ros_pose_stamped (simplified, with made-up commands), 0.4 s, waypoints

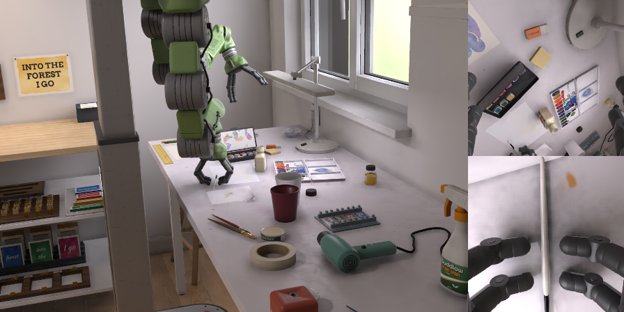R 200 112 1, 0 0 -100, -95 31 0, 24, tips 18 -20 131, 18 19 130, -18 19 130, -18 -20 130. L 447 512 237, 30 -40 -87, 75 -47 48, 126, tips 18 74 147, 18 -74 147, -18 -74 147, -18 74 147. Base. Camera -217 -1787 649, 24 93 -27, 96 -26 -5
right_pose: {position: {x: 0.2000, y: 0.1117, z: 0.0011}, orientation: {x: 0.587, y: -0.810, z: -0.002, w: 0.001}}
right_gripper: {position: 0.0235}
right_thumb: {thumb_x: 0.0184, thumb_y: -0.0201, thumb_z: 0.1307}
right_index: {index_x: 0.0184, index_y: 0.0195, index_z: 0.1305}
right_middle: {middle_x: -0.0184, middle_y: 0.0195, middle_z: 0.1305}
right_ring: {ring_x: -0.0184, ring_y: -0.0195, ring_z: 0.1304}
left_pose: {position: {x: 0.4474, y: 0.5120, z: 0.2372}, orientation: {x: 0.855, y: 0.449, z: 0.042, w: 0.256}}
left_gripper: {position: 0.1261}
left_thumb: {thumb_x: 0.0184, thumb_y: 0.0740, thumb_z: 0.1466}
left_index: {index_x: 0.0184, index_y: -0.0741, index_z: 0.1465}
left_middle: {middle_x: -0.0184, middle_y: -0.0741, middle_z: 0.1465}
left_ring: {ring_x: -0.0184, ring_y: 0.0741, ring_z: 0.1465}
base: {forward: 0.0000, left: 0.0000, turn_left: 0.000}

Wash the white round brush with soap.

right_pose: {position: {x: 0.2000, y: 0.1125, z: -0.0051}, orientation: {x: 0.587, y: -0.810, z: -0.002, w: 0.001}}
right_gripper: {position: 0.0238}
right_thumb: {thumb_x: 0.0184, thumb_y: -0.0207, thumb_z: 0.1304}
right_index: {index_x: 0.0184, index_y: 0.0188, index_z: 0.1301}
right_middle: {middle_x: -0.0184, middle_y: 0.0188, middle_z: 0.1301}
right_ring: {ring_x: -0.0184, ring_y: -0.0189, ring_z: 0.1300}
left_pose: {position: {x: 0.4475, y: 0.5121, z: 0.2372}, orientation: {x: 0.855, y: 0.449, z: 0.042, w: 0.256}}
base: {forward: 0.0001, left: 0.0000, turn_left: 0.000}
